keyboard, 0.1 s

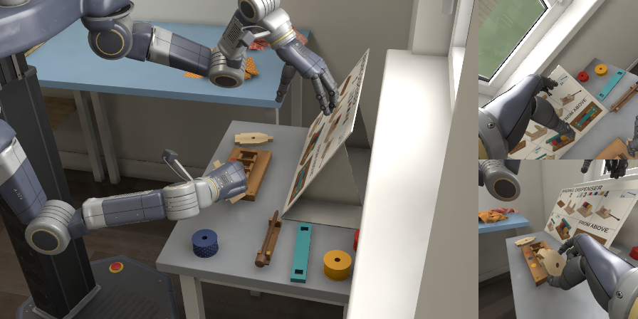R -72 815 1086, -3 71 71, 86 -34 37, 34, tips 15 13 124, 15 78 125, 6 45 63, -10 42 56, -22 42 51. L 109 614 1082, 0 100 0, -86 0 51, 96, tips 15 12 123, 21 -106 124, 4 -106 125, -13 -107 122, -28 -104 102. Base. Camera 895, -3 57 82, 100 5 0

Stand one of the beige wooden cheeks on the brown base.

R> d1 r1 w1 i3 e2 j2 x15
